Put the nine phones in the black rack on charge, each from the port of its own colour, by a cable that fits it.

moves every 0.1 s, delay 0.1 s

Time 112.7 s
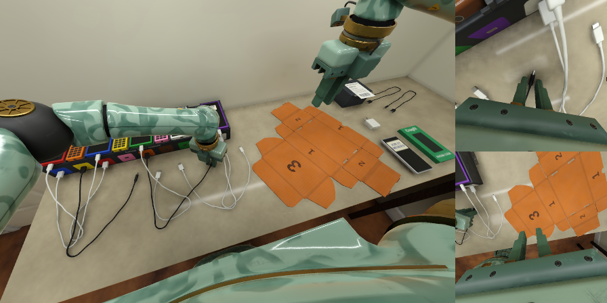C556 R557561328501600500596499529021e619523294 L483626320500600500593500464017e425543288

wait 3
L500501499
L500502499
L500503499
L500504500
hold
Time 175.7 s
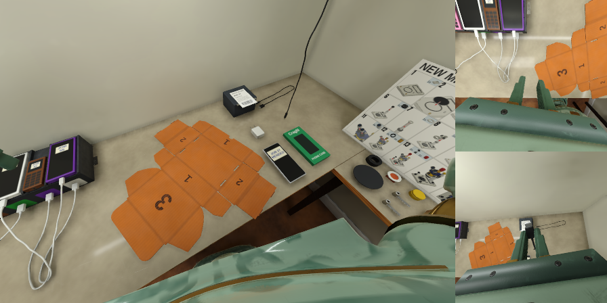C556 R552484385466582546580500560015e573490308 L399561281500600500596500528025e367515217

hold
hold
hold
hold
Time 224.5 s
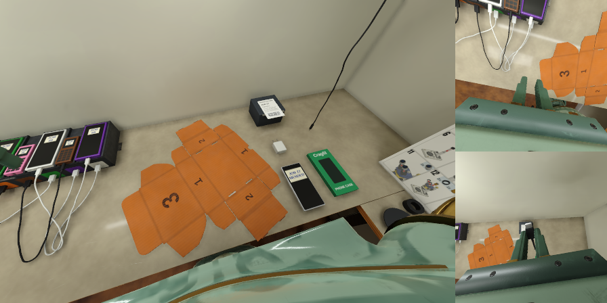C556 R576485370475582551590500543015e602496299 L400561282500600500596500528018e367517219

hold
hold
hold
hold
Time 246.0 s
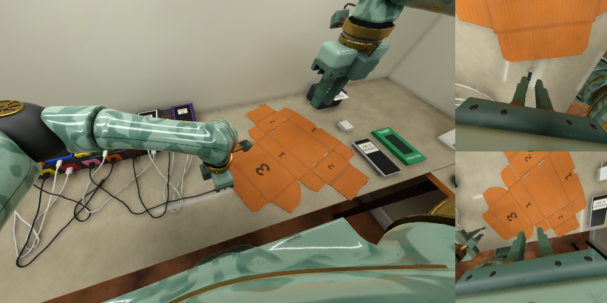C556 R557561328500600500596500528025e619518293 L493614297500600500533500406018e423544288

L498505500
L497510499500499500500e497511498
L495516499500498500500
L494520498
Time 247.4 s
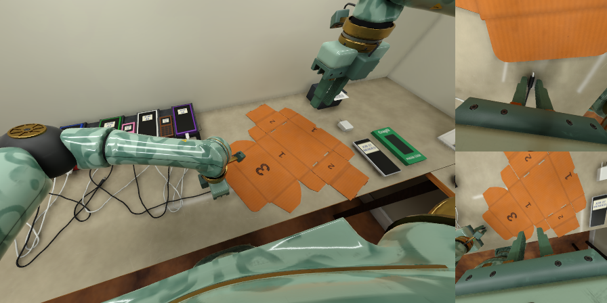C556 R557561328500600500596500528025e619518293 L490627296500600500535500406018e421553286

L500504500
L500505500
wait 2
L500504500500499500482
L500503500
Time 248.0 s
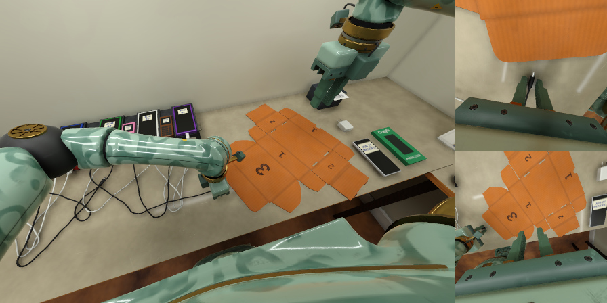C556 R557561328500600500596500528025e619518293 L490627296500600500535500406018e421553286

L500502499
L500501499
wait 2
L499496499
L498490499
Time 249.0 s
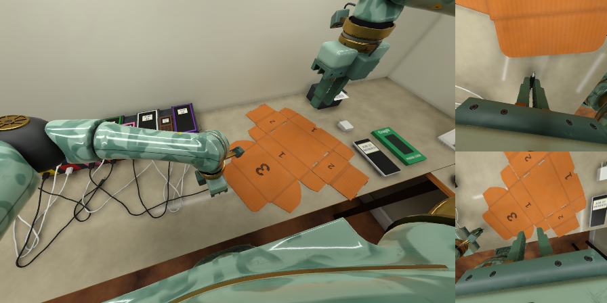C556 R557561328500600500596500528025e619518293 L488619296500600500536500407008e419548286

L487468502500495500500
L479472503500489500500
L466478506500480500500
L454484508499473500500e461485481
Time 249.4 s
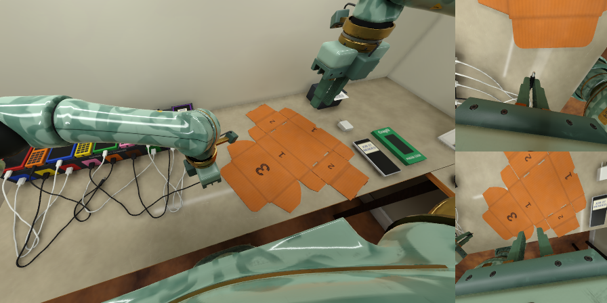C556 R557561328500600500596500528025e619518293 L483606297500600500543500410008e413537285

L446491509499468500500e457490476
L443495510500466500500e458491472
L442497511500465501500e462492471
L442498511500465501500
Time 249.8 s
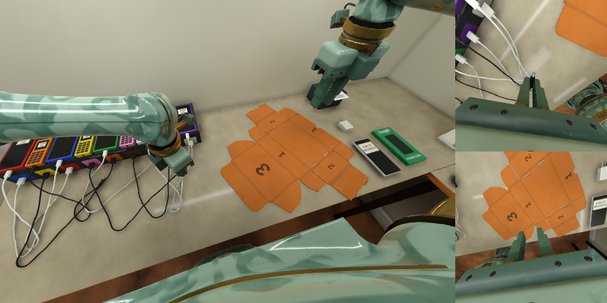C556 R557561328500600500596500528025e619518292 L462602301501600500577499436008e396532275

L441500511500464500500
L441500511500465500500
L442500511500465500500
L444501511500466501500
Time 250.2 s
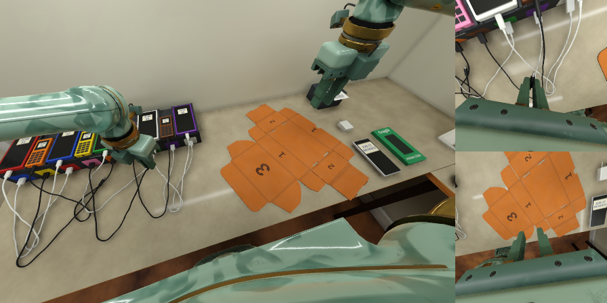C556 R557561328500600500596500528025e619518293 L437601305501600500598499482008e382530262

L452505514501472501500
L461512517501479501500
L475518519501487501500
L486520519502494501500
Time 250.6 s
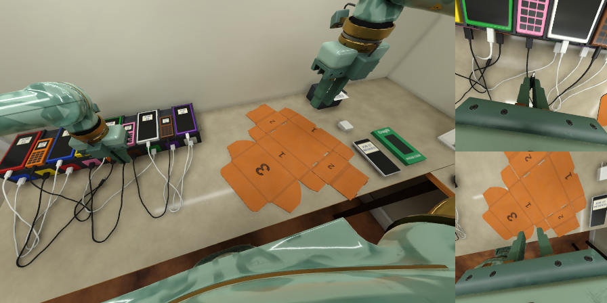C556 R557561328500600500596500528025e619518293 L417604311500600500597500523008e377531254

L494516515
L498510511
L499504508
L499501506
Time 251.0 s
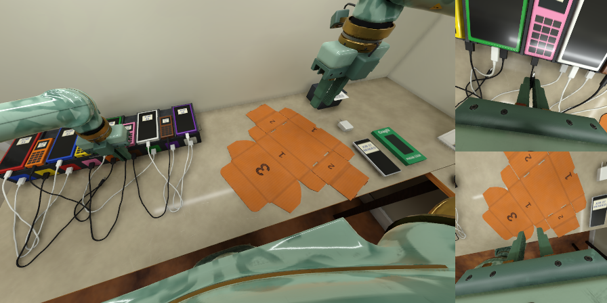C556 R557561328500600500596500528025e619518293 L413611317499600502596500529008e378535257

L499500505
L499499504
L499499503
L500499502
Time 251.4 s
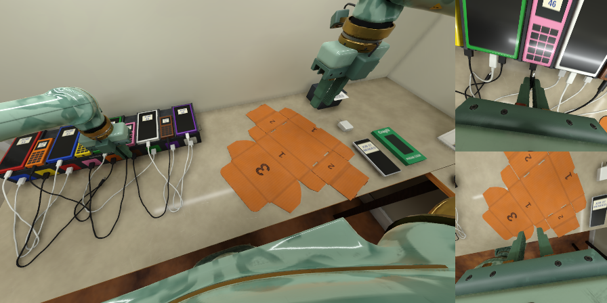C556 R557561328500600500596500528025e619518293 L412611320499600502596500529008e379536259

L500500501
hold
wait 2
L500499501
L499498502
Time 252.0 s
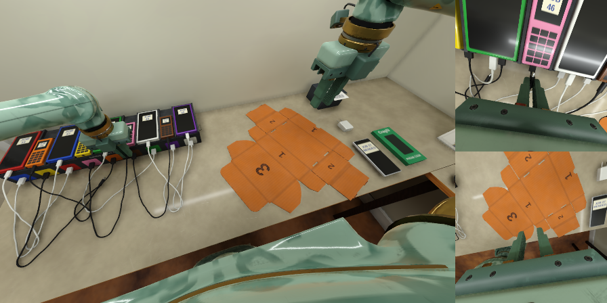C556 R557561328500600500596500528025e619518293 L412611320499600502596500529008e380536259

L498498503
L498498504
L498499505
L498499506
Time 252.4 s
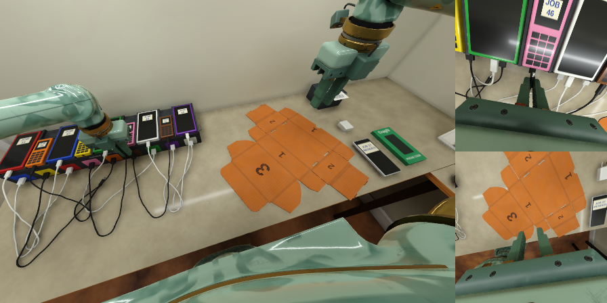C556 R557561328500600500596500528025e619518293 L411611322499600502596500529008e380536260

L498499506
L498499506
L499500505
L498499506501500500500
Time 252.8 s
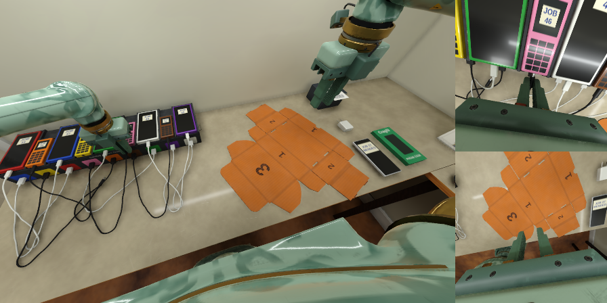C556 R557561328500600500596500528025e619518293 L411611324499600501596500529008e381536261

hold
hold
L499499503
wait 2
L498499505
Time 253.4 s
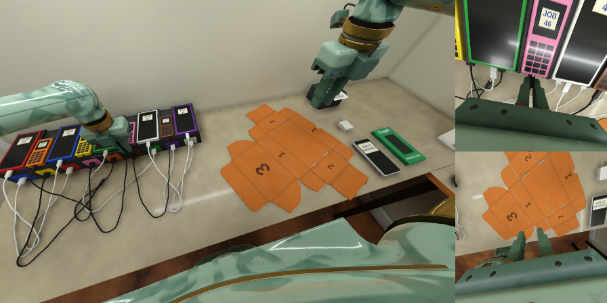C556 R557561328500600500596500528025e619518293 L410611325500600501596500528008e382536262

L498499507
L498499508
L498499508
hold
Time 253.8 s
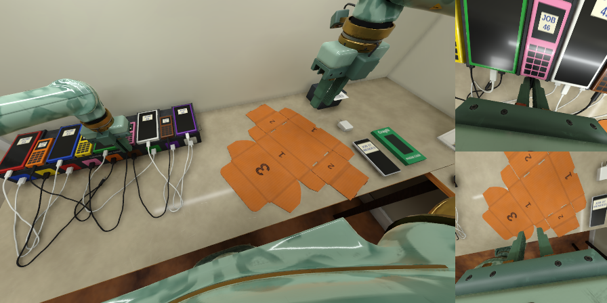C556 R557561328500600500596500528025e619518293 L410611326500600500596500529008e382537263

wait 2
L498499507
L497499508
L497499509
L497499510
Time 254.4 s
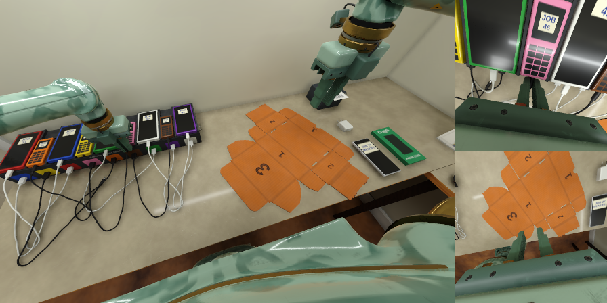C556 R557561328500600500596500528025e619518293 L410611326500600499596500528008e383537264

L497499511
hold
hold
L498499507
L499499504
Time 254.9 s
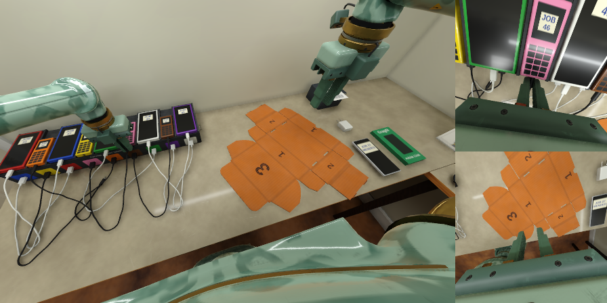C556 R557561328500600500596500528025e619518294 L410611327500600499596500528008e383537264

L500499501
L501499499
L501499499
hold
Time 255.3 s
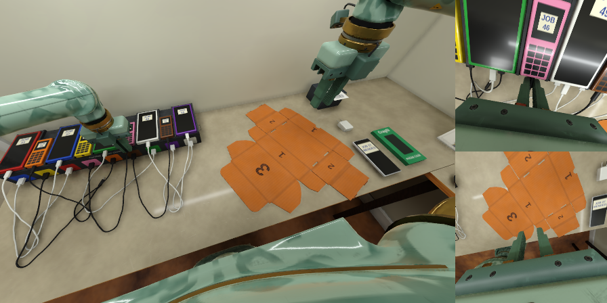C556 R557561328500600500596500528025e619518293 L410611325500600501596500529008e382536262

L500499499
hold
hold
hold
L500499499
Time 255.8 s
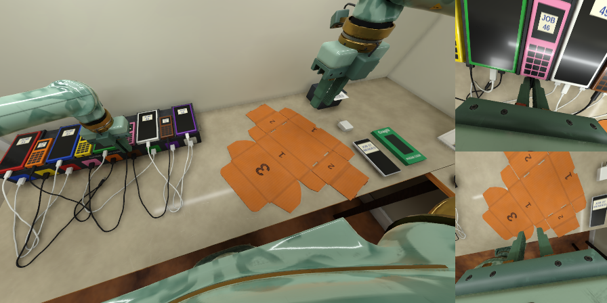C556 R557561328500600500596500528025e619518293 L410611325500600502596500529008e382536262

hold
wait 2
L499499499500500500510
hold
hold
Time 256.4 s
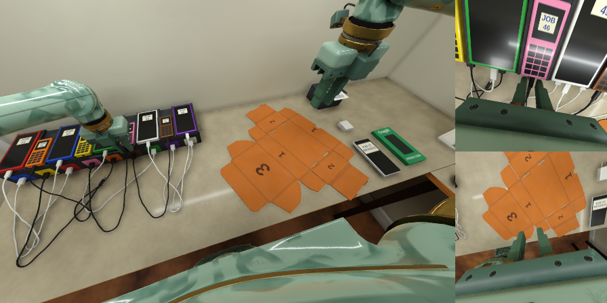C556 R557561328500600500596500528025e619518293 L410611325500600502596500529018e381536261

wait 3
L501495499500500500496
L501490498
L501481495
L501475491
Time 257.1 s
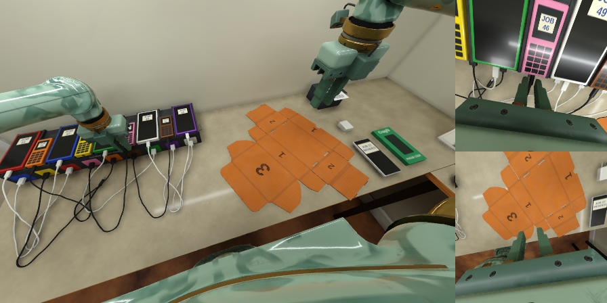C556 R557562328500600500596500528025e619518293 L410608325499600502596500529014e381535261

L495474484499503500500
L486479477498507500500
L472491470498512500500
L463504467499515500500
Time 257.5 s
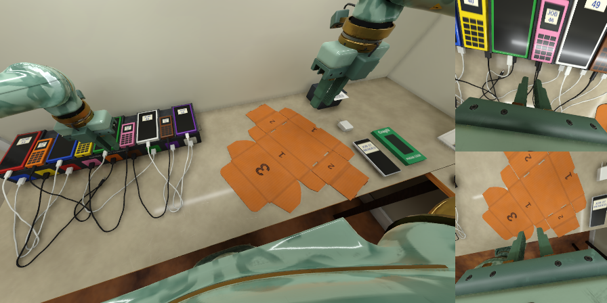C556 R557562328500600500596500528025e619518293 L406599317499600501598500522014e377530255

L462515469499517500500
L468521474499518500500
L478526481500517500500
L486527487500515500500
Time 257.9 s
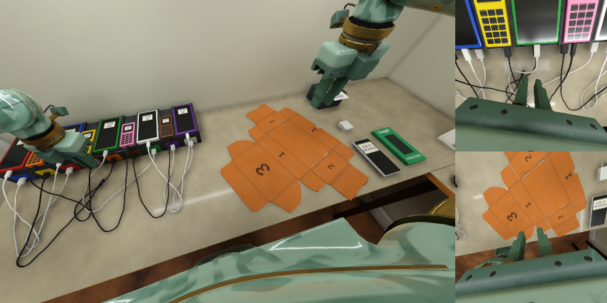C556 R557561328500600500596500528025e619518293 L392605305500600500600500497014e369535240

L492522492500512500500
L495515496500508500500
L498507498
hold
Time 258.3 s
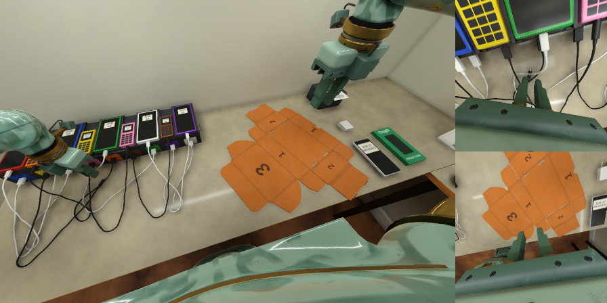C556 R557561328500600500596500528025e619518293 L389614302500600500598499482014e368539237

hold
hold
hold
L501500500
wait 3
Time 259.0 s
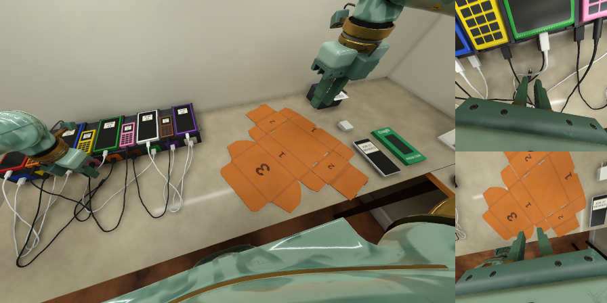C556 R557561328500600500596500528025e619518293 L389614302500600500598500482014e368540237

L500506498
L499512497
L498516498e501503502
L499515501
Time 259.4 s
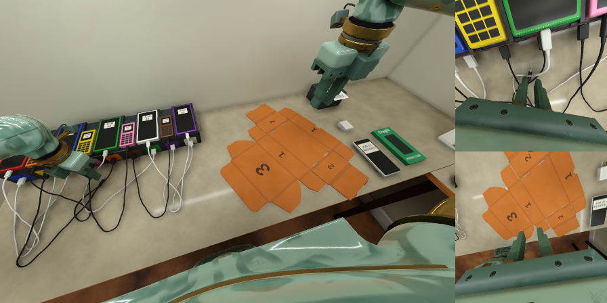C556 R557561328500600500596500528025e619518293 L389617302500600500598500482014e368541237

L501510507
L502506511
L502506510
L501509505
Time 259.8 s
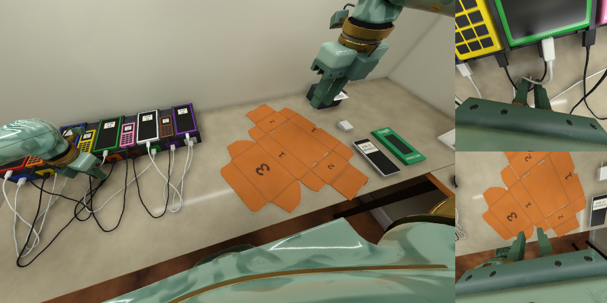C556 R557562328500600500596500528025e619518293 L389622305500600500598499482014e369542240

L501511501
L500510499
L500506496
L499503494
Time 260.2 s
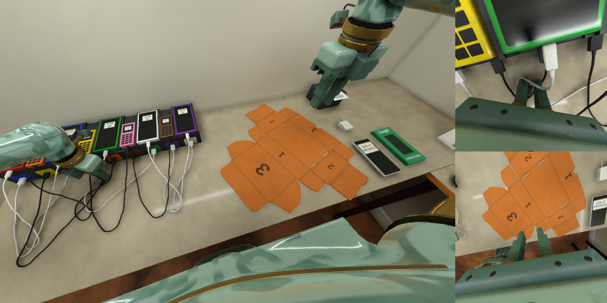C556 R557562328500600500596500528025e619518293 L389626305500600500598499482014e370544242

L498501491
L498501490
L498501489
L498501489
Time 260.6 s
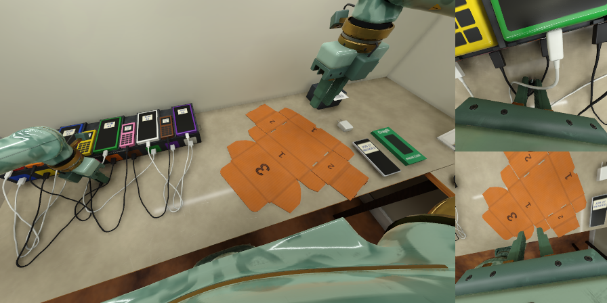C556 R557562328500600500596500528025e619518293 L389626303500600500598500483014e369544239

L498501491
L499502494
hold
L500501496
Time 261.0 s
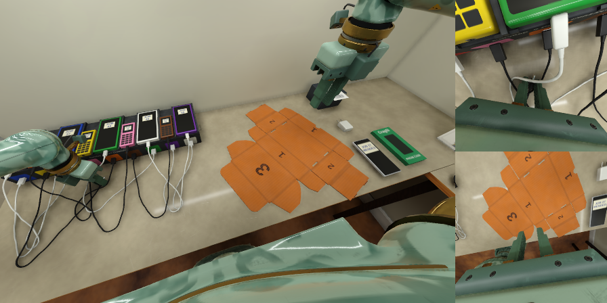C556 R557562328500600500596500528025e619518293 L388626301501600501598500483014e368544237

hold
hold
L499502497499501501495
L499501497
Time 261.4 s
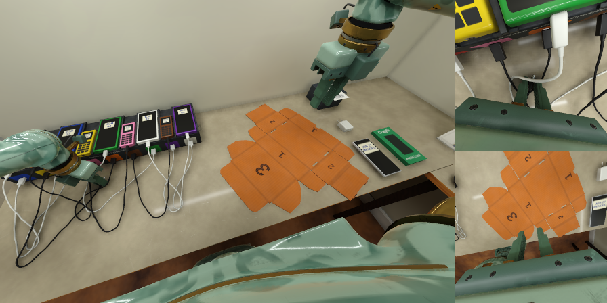C556 R557562328500600500596500528025e619518293 L388626300501600501598500483011e368544237

hold
hold
hold
L499500497
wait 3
L500498498
L499495499499499500500
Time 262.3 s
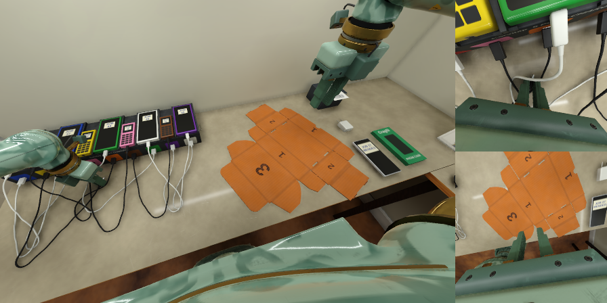C556 R557562328500600500596500528025e619518293 L388626300500600500598500482009e368544237

L498493502500496500500
L498494506500493500500
L497496510500490500500
L497498512500489500500
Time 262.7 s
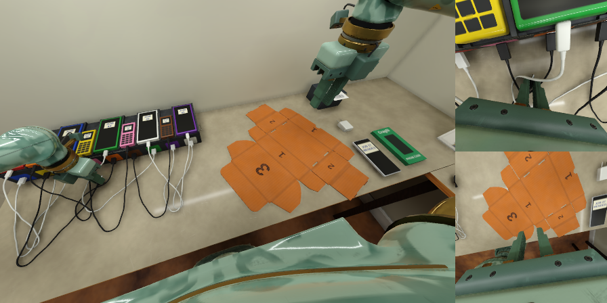C556 R557562328500600500596500528025e619518293 L388624302500600500599500489009e369543237

L498500509500492500500
L499502505500496500500
L500506501
L500509500
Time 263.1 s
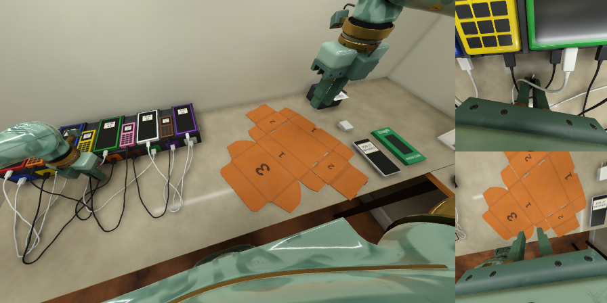C556 R557562328500600500596500528025e619518293 L387625305500600500600500499009e370543240

L500509500
L500507500
hold
hold
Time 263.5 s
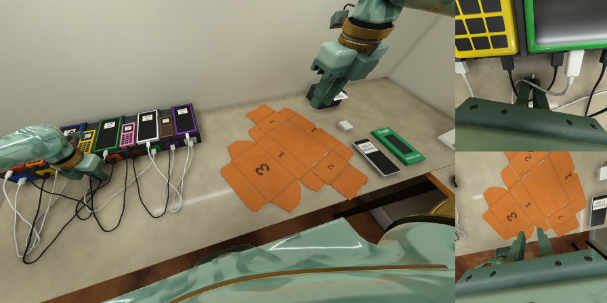C556 R557562328500600500596500528025e619518293 L387627305500600500600500499009e370545241

hold
L500503499500500500506
L500502499
L500501499
L500499499
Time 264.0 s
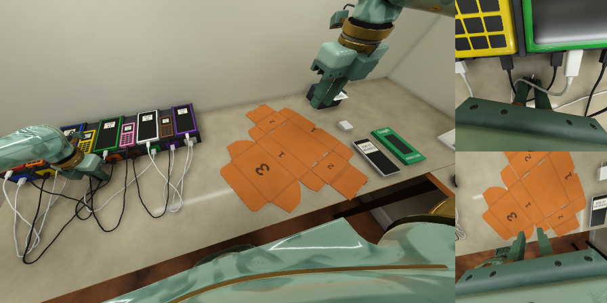C556 R557562328500600500596500528025e619518293 L387627305500600500600500499015e370545241

L500499497
L500498495
L500499495
hold
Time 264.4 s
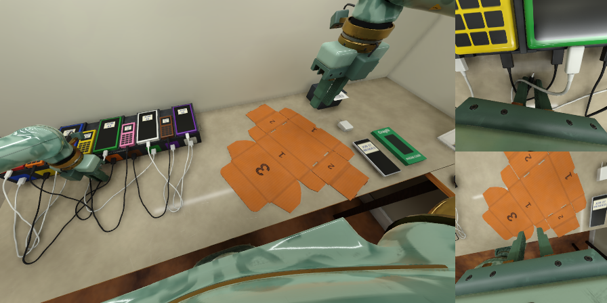C556 R557562328500600500596500528025e619518293 L387627304500600500600500499015e370545240

hold
hold
L500501499
L500502499
L500503499
L500504499
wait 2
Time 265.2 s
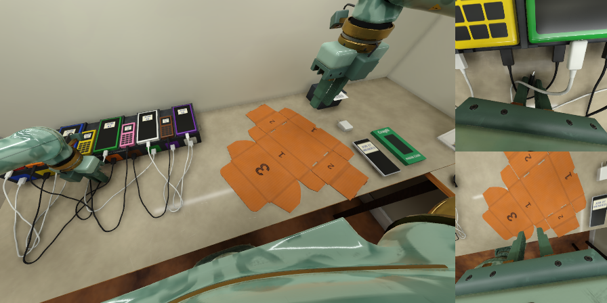C556 R557562328500600500596500528025e619518293 L387627304500600500600500499015e369545240

L500503499500500500485
hold
L500502499
L500501499
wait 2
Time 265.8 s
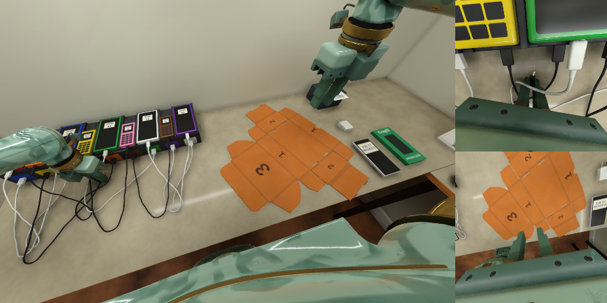C556 R557562328500600500596500528025e619518293 L387627303500600500600500499008e370545240

L500498499
L500495498
L500491494
L500488490500499500500
L500483488500497500500
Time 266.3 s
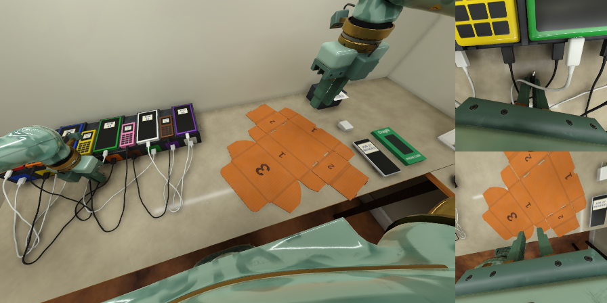C556 R557562328500600500596500528025e619518293 L387625302500600500600500499008e369544238

L499479489499495500500
L497476495500492499500
L493475503500488499500
L488479511500486500500
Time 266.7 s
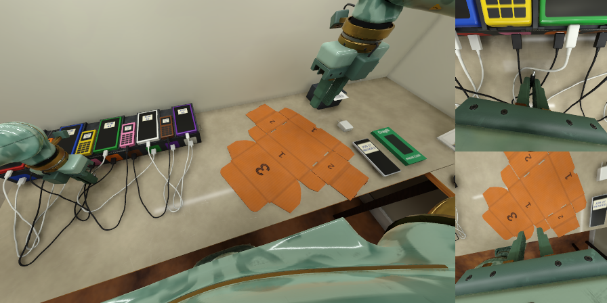C556 R557562328500600500596500528025e619518293 L386617299500600500600500506008e367540233

L483485516501486501500e502491509
L484492518501488501500
L488498516501492500500
L493501512501496500500
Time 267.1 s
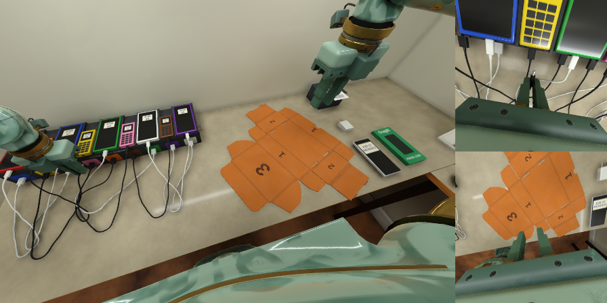C556 R557561328500600500596500528025e619518293 L381611304500600501597500525008e368537236

L496501508
L498500506
L499500506
L499500504
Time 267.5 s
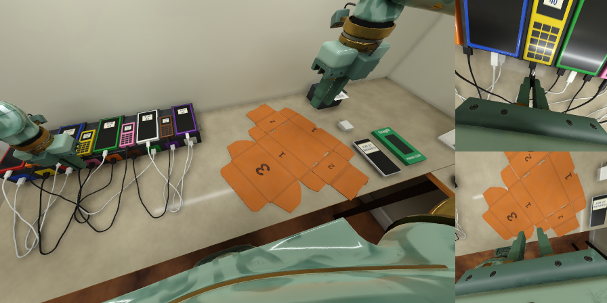C556 R557561328500600500596500528025e619518293 L378611309500600502596500529008e369537239

L499500502
hold
L500499500
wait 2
L500499501
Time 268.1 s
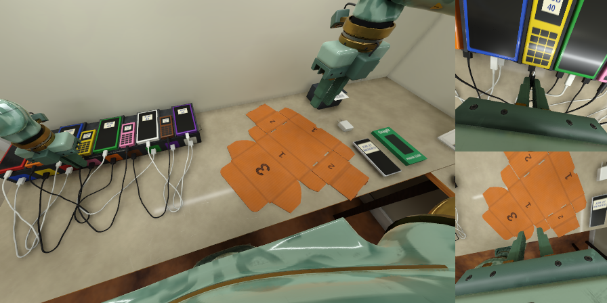C556 R557561328500600500596500528025e619518293 L378611310500600502596500529008e369537240

L499499502
L499499503
L499499504
L498498505
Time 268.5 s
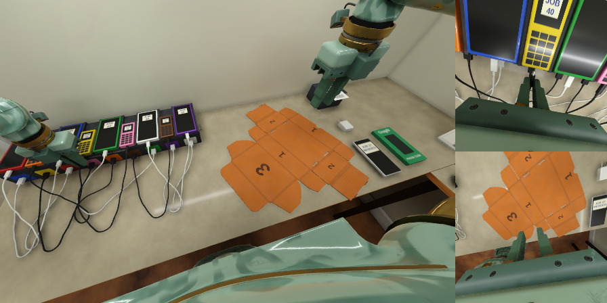C556 R557561328500600500596500528025e619518293 L378611311500600502596500529008e370537241

L498499505
L498499506
L498499506
L498499506
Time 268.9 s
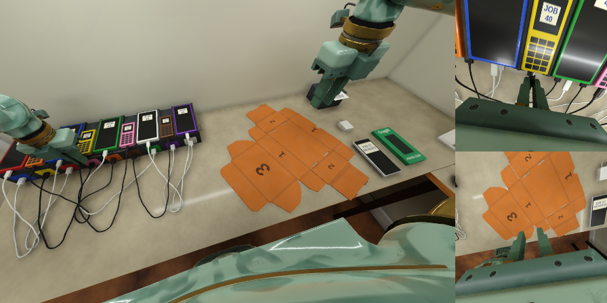C556 R557561328500600500596500528025e619518293 L377611313500600501596500529008e370538243

L498499506
L498499506
hold
hold
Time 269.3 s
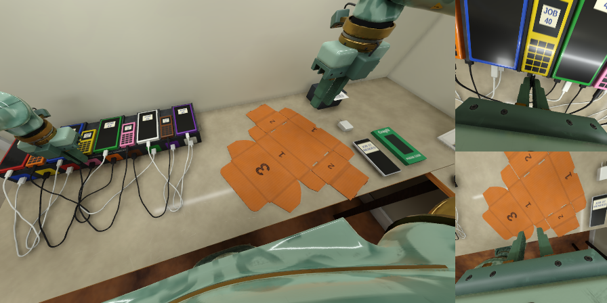C556 R557561328500600500596500528025e619518293 L377611314500600500596500528008e371538245

L498499506
L498499508
L497499509
L497499510
hold
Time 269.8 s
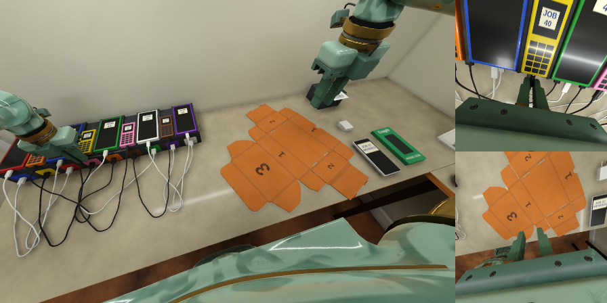C556 R557561328500600500596500528025e619518293 L376611315500600500596500529008e371538246

hold
hold
L498499508
L498499509
L497499510
